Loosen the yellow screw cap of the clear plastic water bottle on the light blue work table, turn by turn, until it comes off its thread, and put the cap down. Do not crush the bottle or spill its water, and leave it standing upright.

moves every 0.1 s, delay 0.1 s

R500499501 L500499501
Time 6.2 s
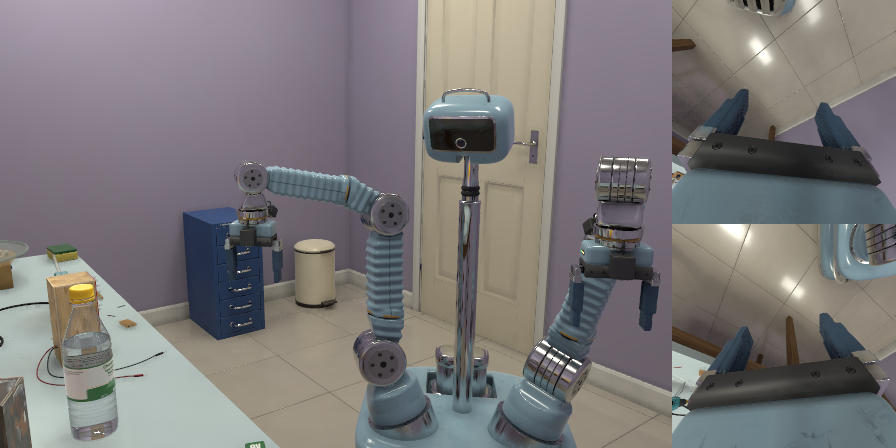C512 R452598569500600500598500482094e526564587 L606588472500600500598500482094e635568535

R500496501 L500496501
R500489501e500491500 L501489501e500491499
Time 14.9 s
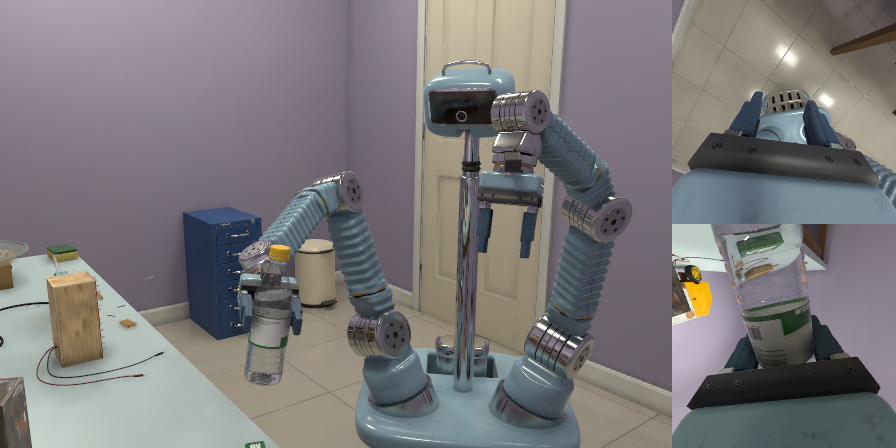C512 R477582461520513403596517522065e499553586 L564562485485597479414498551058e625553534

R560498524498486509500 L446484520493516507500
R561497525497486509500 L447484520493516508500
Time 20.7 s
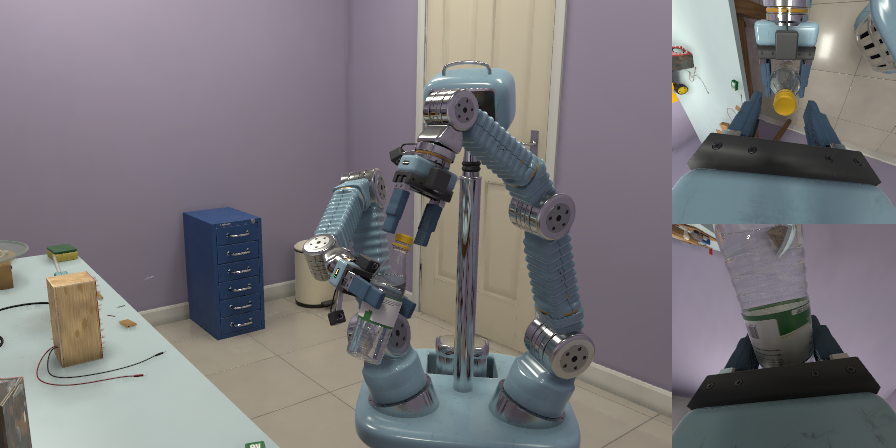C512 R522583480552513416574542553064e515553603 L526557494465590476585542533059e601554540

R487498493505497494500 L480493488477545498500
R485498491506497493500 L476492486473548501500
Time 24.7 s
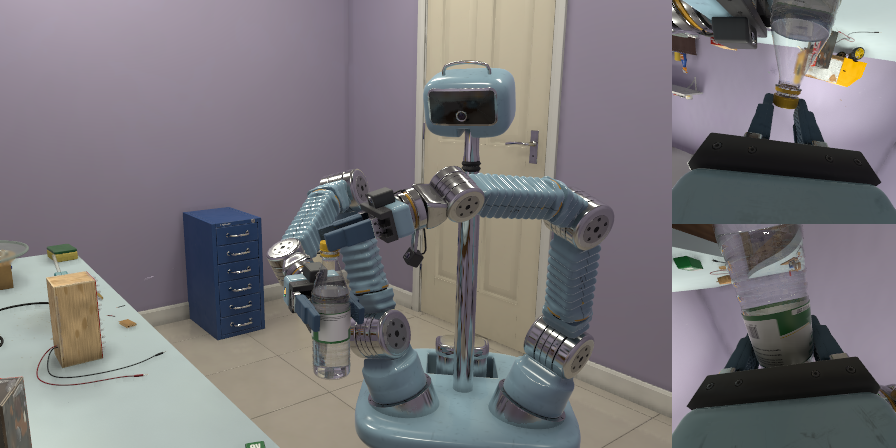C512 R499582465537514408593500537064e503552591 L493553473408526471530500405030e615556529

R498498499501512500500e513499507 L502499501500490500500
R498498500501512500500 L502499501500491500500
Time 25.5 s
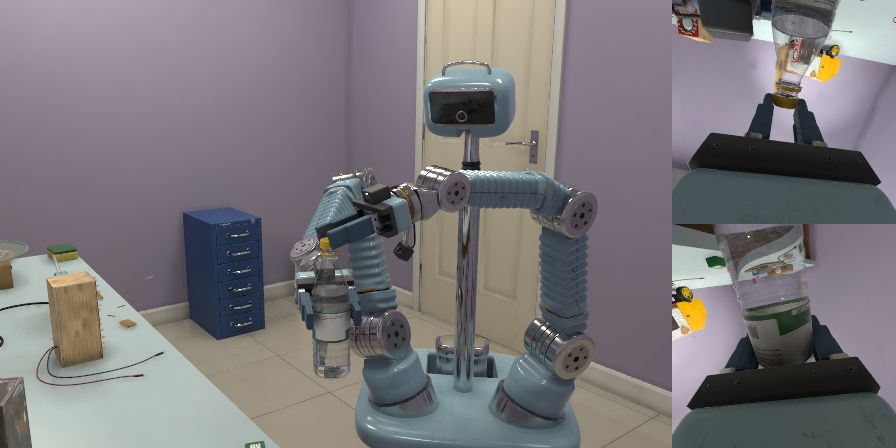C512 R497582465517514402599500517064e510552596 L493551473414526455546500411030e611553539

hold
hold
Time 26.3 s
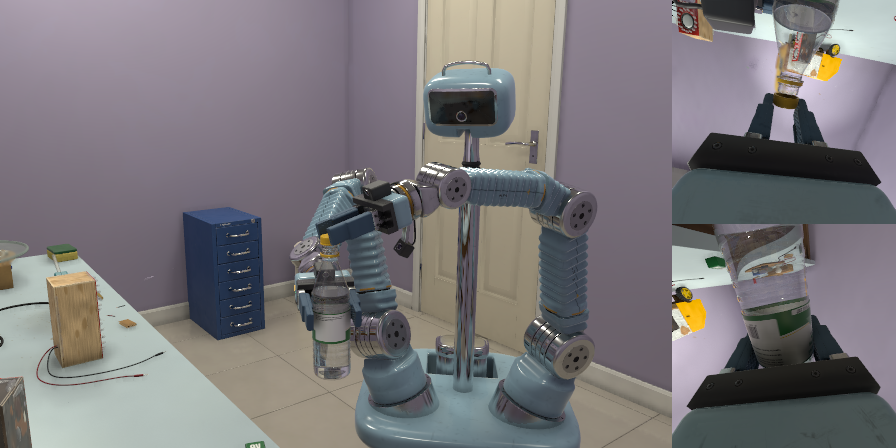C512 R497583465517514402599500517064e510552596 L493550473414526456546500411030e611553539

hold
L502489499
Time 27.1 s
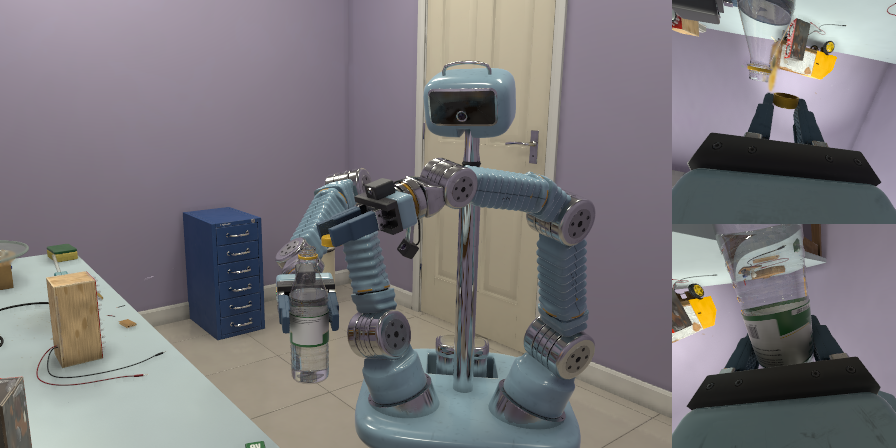C512 R485582460511514402599500511064e506552592 L493550462415526455547500412030e608555533

R443498482500509500500 L474532485500498501500
R445496482499508500500 L473532488500497501500
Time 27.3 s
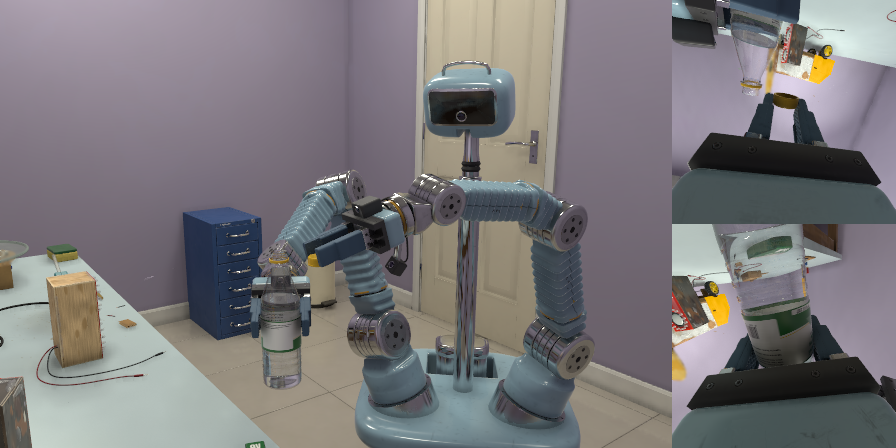C512 R474583456505514401600500505064e501552587 L488557458416527454548500412030e603557530

R444496482499509500500 L472532489
R444497483500509500500 L471531491499498500500
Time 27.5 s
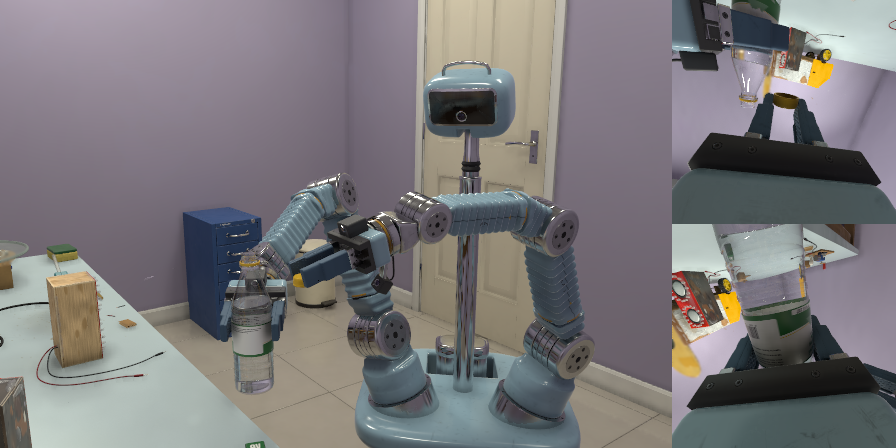C512 R463583452500514401600500500064e496553582 L482563455416526452550500413030e598559528

R444497482500509500500 L473531490499498500500
R444497483500509500500 L472531491500497500500
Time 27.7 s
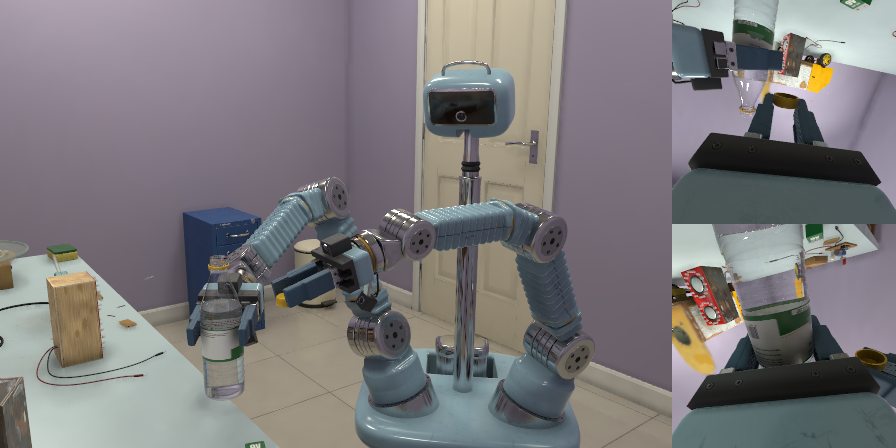C512 R449583448493514401600500493064e489556575 L475571453417526451551500414030e590564526

R443496483500509500500 L472532490
R444496483499509500500 L472532491500498501500
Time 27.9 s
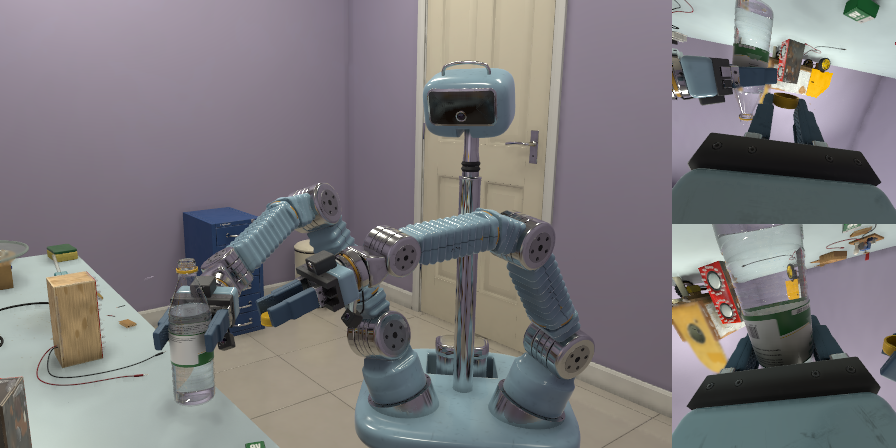C512 R437583444487515402599500487064e483559570 L469578450418527449553500415030e584567525

R444496482499509500500 L473532490499498501500
R445497482499509500500 L473533491499498500500
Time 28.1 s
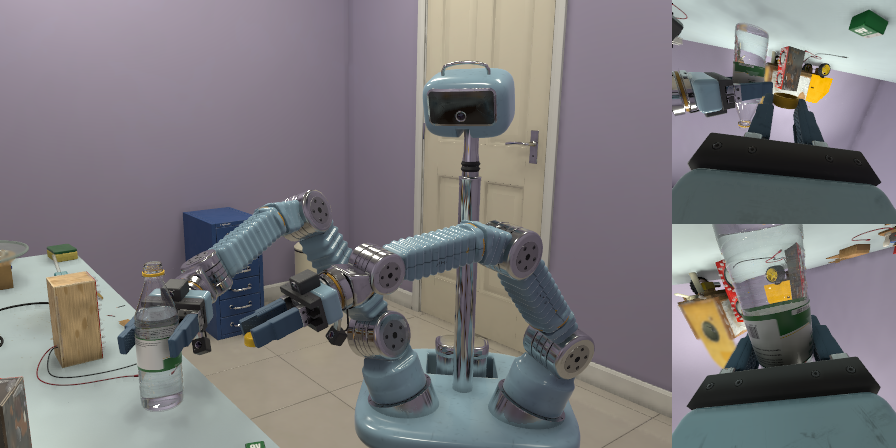C512 R429583441483514403598500483064e481561568 L465583449418526448554500416030e581570524

R448499484500508500500 L474533490500498500500
R461506488500506500500 L475533490500498500500
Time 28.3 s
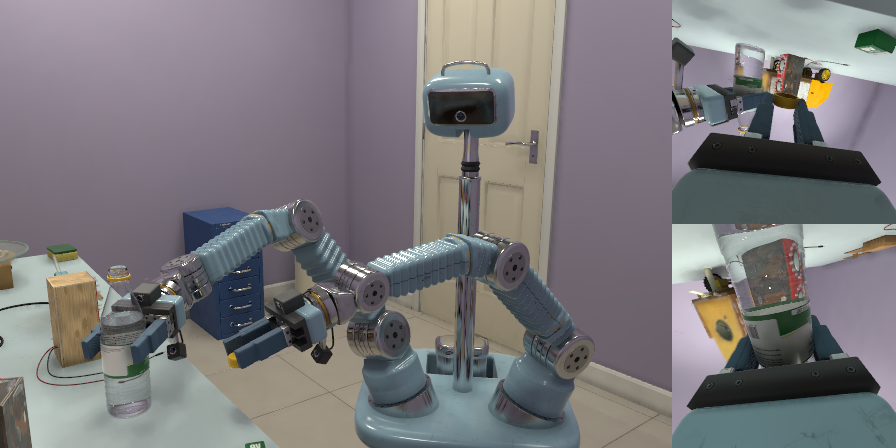C512 R418583437477514404597500477064e476565562 L459590446419526447555500416030e575575523

R475512493500505501500 L476533490
R489513497 L480533491499499501500
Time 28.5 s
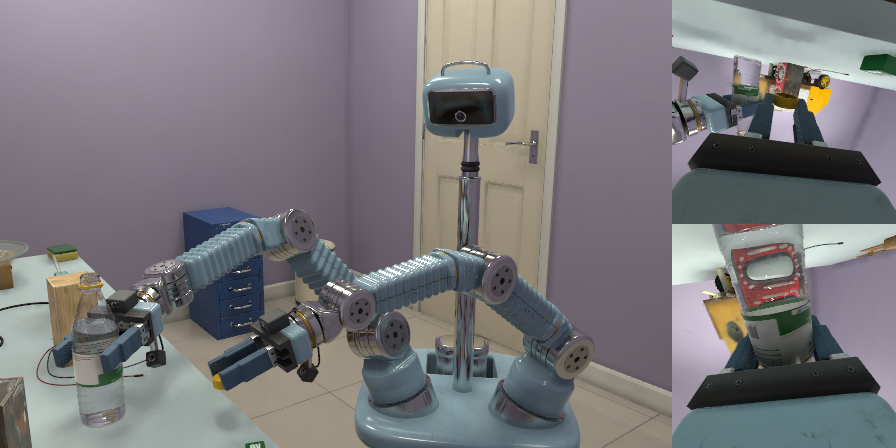C512 R409586434473514405596500473064e471570556 L452599444420527446556500417030e566584521

R497509500 L484531492
R501503501 L490523494
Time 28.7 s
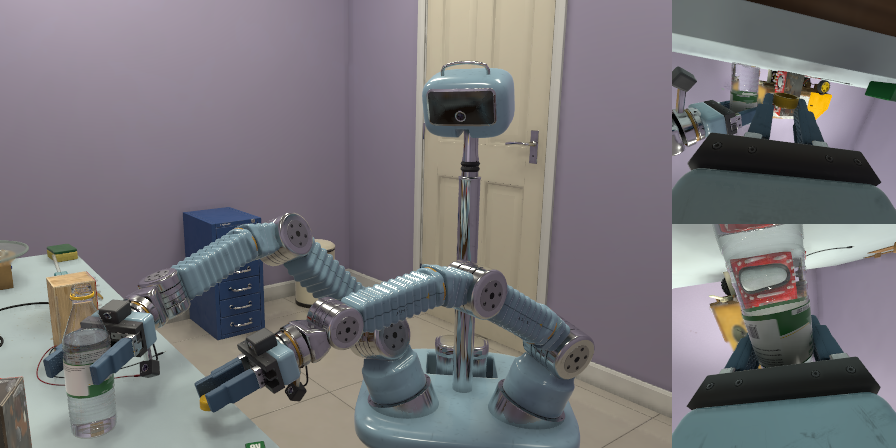C512 R408589434472514405596501472064e470571555 L449604442420526446556500417030e564588520

R502499501 L494515496
L497508498500500500500
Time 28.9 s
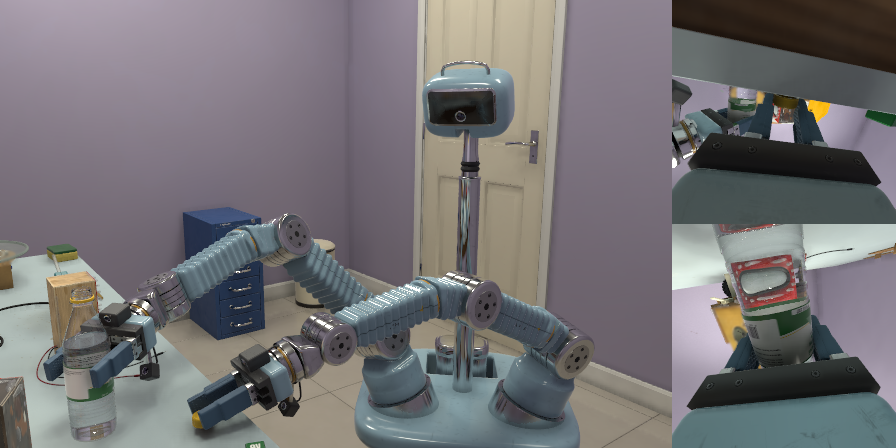C512 R408589434472514405596501472064e470571556 L447609441420526446556500417030e561593518

L498506499
L499502500
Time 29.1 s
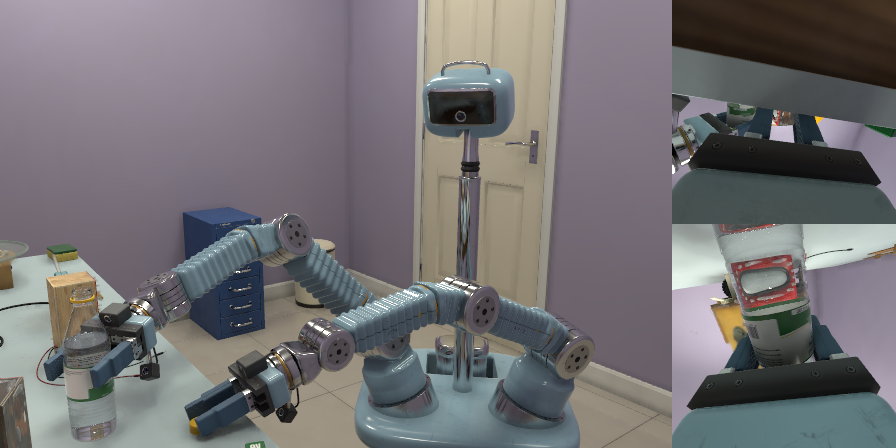C512 R408589434472514405596501472064e470571556 L446611440420526446556500417030e560595518

hold
hold
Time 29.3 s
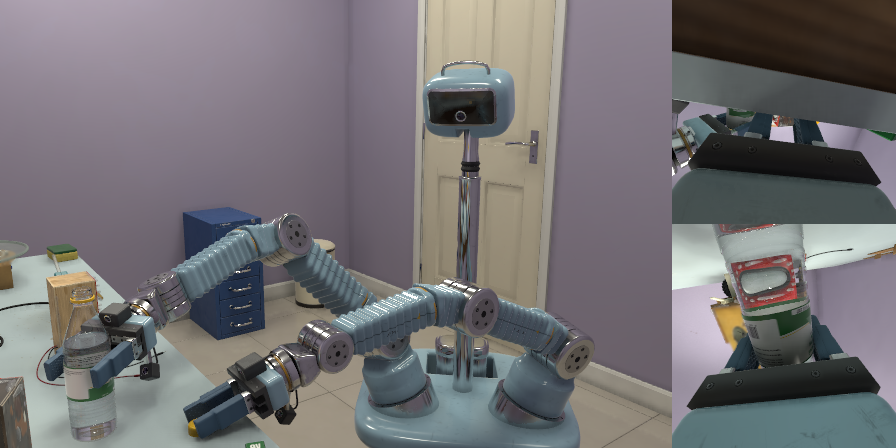C512 R408589434472514405596501472064e470571556 L446611440420526446556500417030e560596517

hold
R502499501500500499530 L501500501500500500521
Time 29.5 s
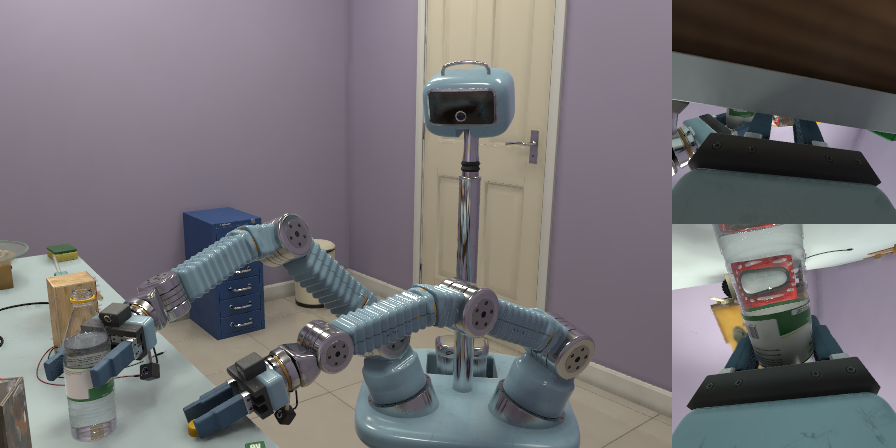C512 R408589434472514405596501472064e470571556 L446611440420526446556500417030e559596517

hold
hold
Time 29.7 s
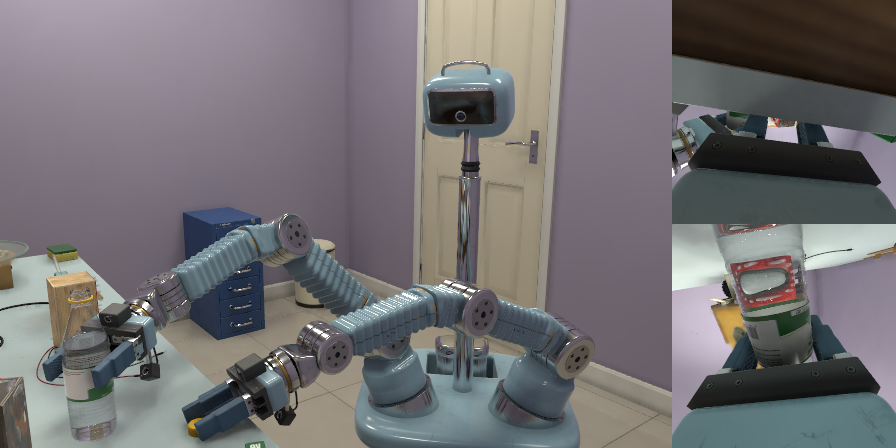C512 R408590434472514405596500472075e470571556 L446612440420526446556500417046e559596517

L502498500
hold
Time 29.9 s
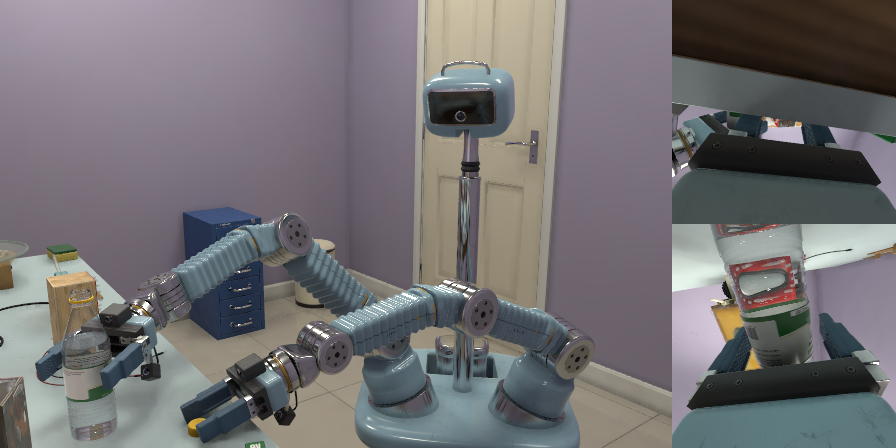C512 R408590434472514405596500472094e470571556 L446612440420526446556500417051e559596517

hold
R503497507 L506496503
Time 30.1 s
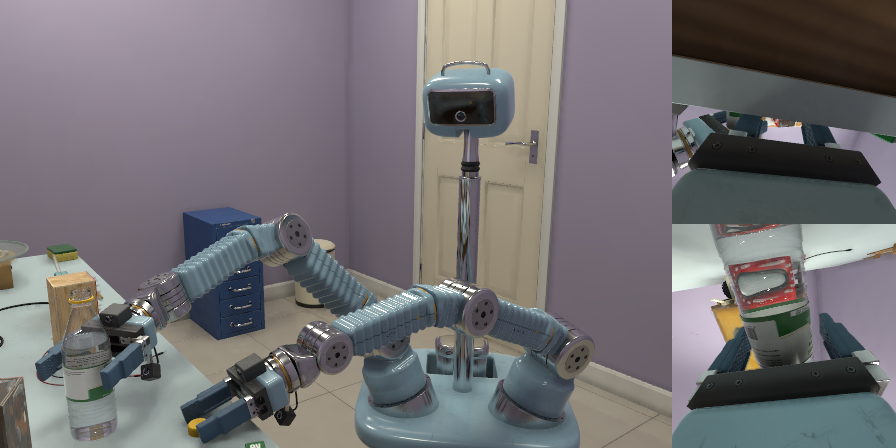C512 R408590434472514405596500472094e470571556 L446612440420526446556500417051e559596517

R506496519 L514493509
R511493534 L522483516
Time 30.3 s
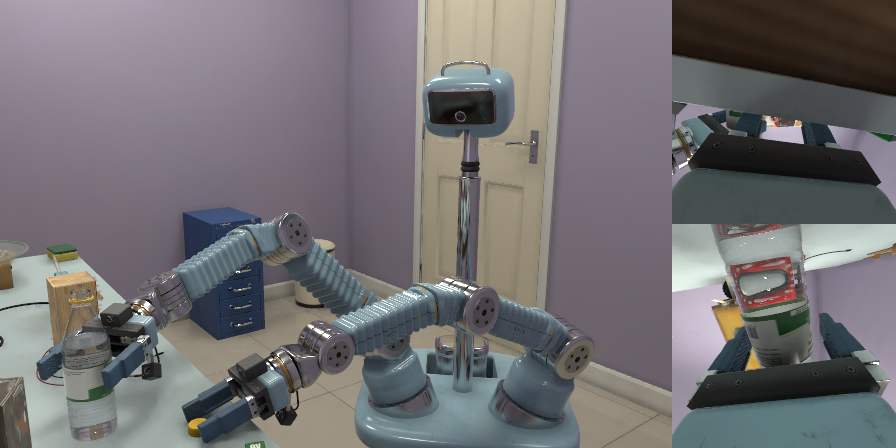C512 R409589435472515405596500472094e470571556 L447611440420526446556500417051e560595518

R515491546 L527470519
R518491553 L528460518
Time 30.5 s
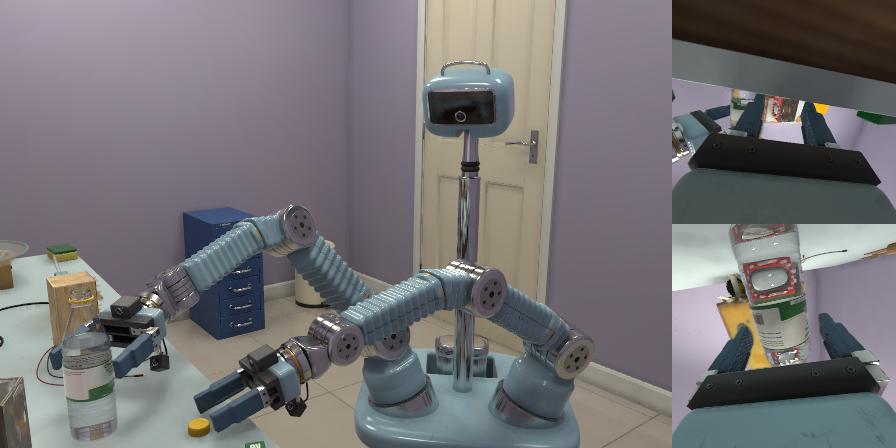C512 R411588443472514405596500472094e472568562 L452608444420525446556500417051e564587520

R518492556 L525455517
R517492551 L521458514
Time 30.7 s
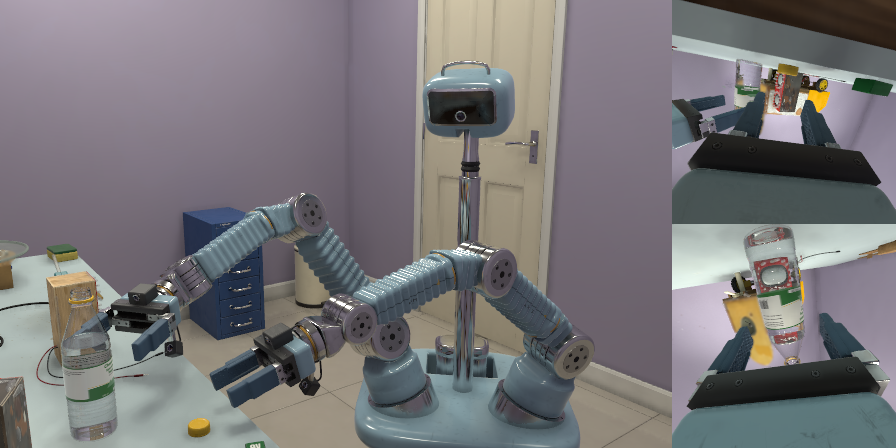C512 R414587454472514405596500471094e478562569 L457600447420525446556500417051e569579524

R514493542 L517465511
R510495528 L512476507
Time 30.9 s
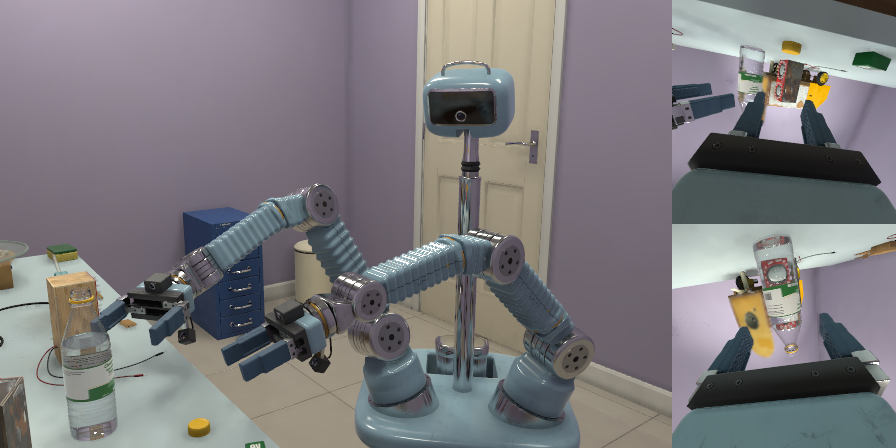C512 R417585463472514405596500471094e485558576 L461592450420525446556500417051e573573527

R505498514
L502496501
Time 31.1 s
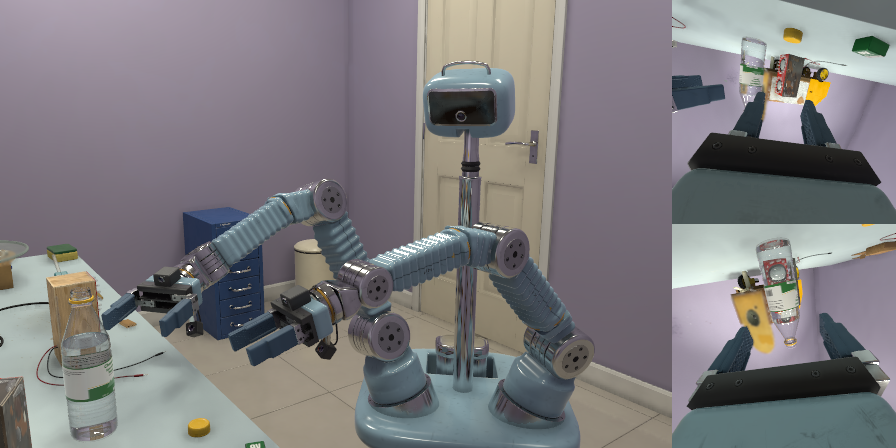C512 R419585468472514405596500471094e489556579 L463588451420526446556500417051e576571528

hold
hold
